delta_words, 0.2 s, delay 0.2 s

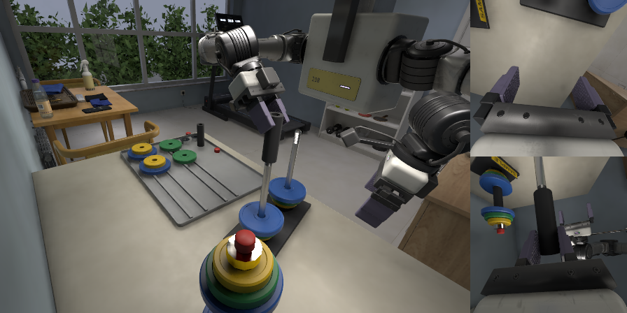R 83 161 443, 44 71 -55, 77 1 63, 31. L 275 271 351, -21 97 15, 57 0 82, 94. Base. Camera 479, 3 48 88, 100 -6 0

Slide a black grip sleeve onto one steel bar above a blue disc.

R right 1 down 75 close 31 L right 0 tipaway 0 B500500500
